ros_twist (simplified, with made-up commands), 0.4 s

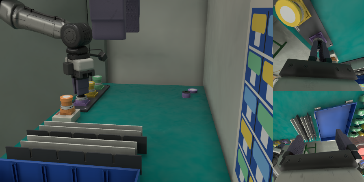R 385 -229 280, 0 0 -100, 0 -100 0, 94. L 157 210 55, 0 0 -100, 75 -67 0, 10. Base. Camera 467 -595 302, -15 95 -29, 99 16 -1

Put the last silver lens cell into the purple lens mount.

right_twist: {linear: {x: 0.000, y: 0.000, z: 0.000}, angular: {x: 0.00, y: 0.00, z: 0.00}}
right_gripper: {position: 0.094}
left_twist: {linear: {x: 0.001, y: 0.000, z: -0.001}, angular: {x: 0.00, y: 0.00, z: 0.00}}
left_gripper: {position: 0.022}
cmd_vel: {linear: {x: 0.000, y: 0.000}, angular: {z: 0.000}}
